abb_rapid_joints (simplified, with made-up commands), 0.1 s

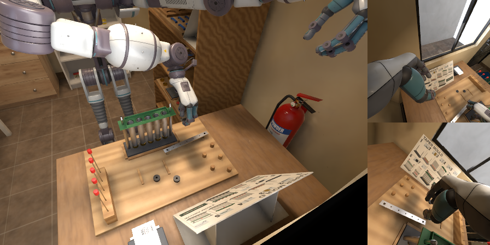R joints 104 -3 -110 95 56 -81 102, 591 261 222, 0 -11 -99, 100 4 0, 27, tips 22 37 152, 33 84 154, 9 85 153. L joints 101 37 -19 28 59 -106 -11, 809 542 596, -25 -47 -85, -96 20 18, 42, tips 22 -27 153, 30 -89 155, 6 -89 154. Torso joints 560. Base. Camera 1145 -17 807, -63 32 -71, 41 91 4
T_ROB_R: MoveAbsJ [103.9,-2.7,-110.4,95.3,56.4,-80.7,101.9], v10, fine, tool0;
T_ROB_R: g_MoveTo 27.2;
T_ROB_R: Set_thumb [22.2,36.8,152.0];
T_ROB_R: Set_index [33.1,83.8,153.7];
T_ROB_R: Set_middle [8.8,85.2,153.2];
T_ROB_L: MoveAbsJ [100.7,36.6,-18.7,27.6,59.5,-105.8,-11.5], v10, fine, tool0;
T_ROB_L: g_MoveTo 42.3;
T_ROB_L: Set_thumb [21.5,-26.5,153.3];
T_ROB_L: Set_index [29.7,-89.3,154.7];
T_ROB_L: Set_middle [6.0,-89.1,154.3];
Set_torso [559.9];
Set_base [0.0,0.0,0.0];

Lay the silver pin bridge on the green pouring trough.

T_ROB_R: MoveAbsJ [94.1,-3.4,-106.7,91.8,46.8,-82.8,98.5], v400, fine, tool0;
T_ROB_R: g_MoveTo 34.4;
T_ROB_R: Set_thumb [21.2,29.8,153.0];
T_ROB_R: Set_index [33.4,85.3,154.5];
T_ROB_R: Set_middle [8.8,86.2,154.1];
T_ROB_L: MoveAbsJ [100.5,36.6,-18.7,27.6,59.5,-105.8,-11.5], v20, fine, tool0;
T_ROB_L: Set_thumb [21.7,-26.3,153.3];
T_ROB_L: Set_index [29.7,-88.8,154.9];
T_ROB_L: Set_middle [6.0,-89.8,155.0];
Set_torso [560.9];
Set_base [0.0,-0.1,0.0];
